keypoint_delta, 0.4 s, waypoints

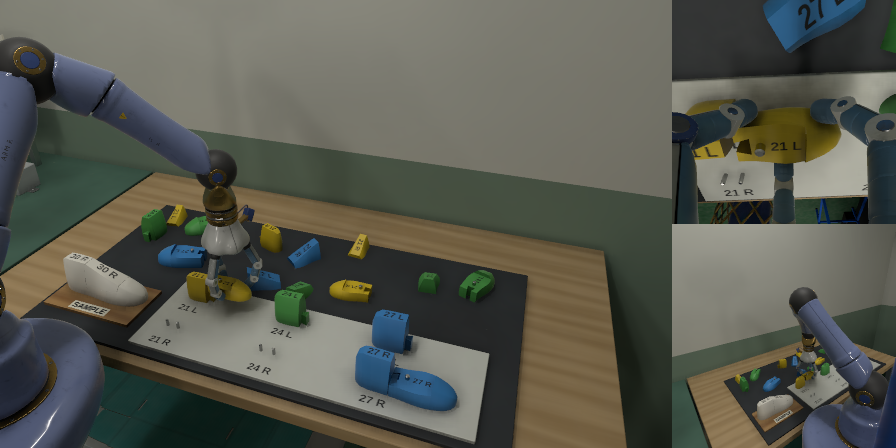R -214 666 864, 1 100 -3, 61 -2 -79, 52, tips 0 -32 146, 28 16 146, -32 19 147. Base. Camera 731, 0 52 85, 100 0 0

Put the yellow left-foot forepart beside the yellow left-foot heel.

R494506502506500489487502513t500508498i487497496m515492495 B500500500
